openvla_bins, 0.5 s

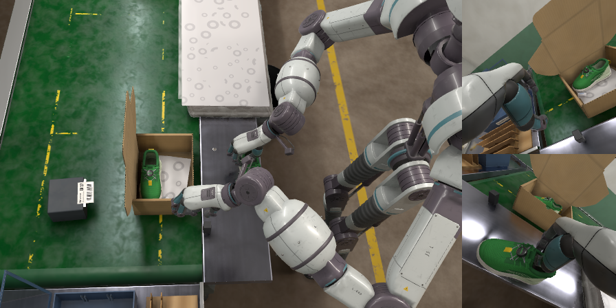R 44 23 1643, -9 51 86, -99 2 -12, 2, tips 22 48 151, 29 70 153, 6 72 154. L -110 167 1361, -26 51 82, 96 9 25, 44, tips 19 -14 150, 21 -102 151, 9 -54 93. Base. Camera 1480, 8 -51 -85

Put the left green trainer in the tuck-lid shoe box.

129 123 119 128 128 128 0 128 131 126 128 126 127 128 127 127 128 128 128 128 128 128 94 128 128 128 128 128 128 128 128 128 128 128 128
